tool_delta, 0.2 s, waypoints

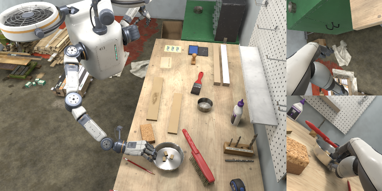R 15 995 596, 70 70 -14, 69 -71 -10, 0, tips 18 41 124, 25 54 126, 3 55 124, -12 61 121, -28 52 109. L -43 907 1704, -44 88 19, -84 -33 -43, 96, tips 15 12 123, 21 -106 124, 4 -106 125, -13 -107 122, -28 -104 102. Camera 1923, -2 71 71, 100 3 0

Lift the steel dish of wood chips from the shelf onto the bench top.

R501500501500500500504t497497500i498504500m500504500r500503500l500505500 L500500500
